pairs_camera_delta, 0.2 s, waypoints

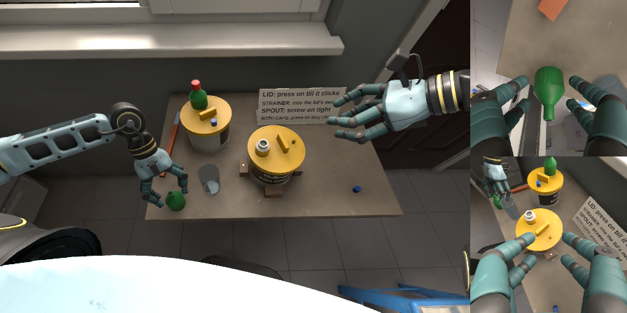R 215 -78 424, -63 10 77, 46 -76 47, 35, tips 19 -25 131, 19 26 131, -19 26 131, -19 -26 131. L -175 98 565, 25 80 54, 84 -46 29, 53, tips 19 35 131, 19 -34 131, -19 -34 131, -19 34 131. Base. Camera 580, 0 -52 -85

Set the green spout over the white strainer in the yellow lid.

R: position x=+0 y=+0 z=+0 thumb thumb_x=+0 thumb_y=+0 thumb_z=+0 index index_x=+0 index_y=+0 index_z=+0 middle middle_x=+0 middle_y=+0 middle_z=+0 ring ring_x=+0 ring_y=+0 ring_z=+0 | L: position x=+6 y=+18 z=+12 rotation rx=+0.1 ry=+0.0 rz=+0.0 grip=+1 thumb thumb_x=+0 thumb_y=+0 thumb_z=+0 index index_x=+0 index_y=+0 index_z=+0 middle middle_x=+0 middle_y=+0 middle_z=+0 ring ring_x=+0 ring_y=+0 ring_z=+0 | base forward=+0 left=+0 turn_left=+0.0
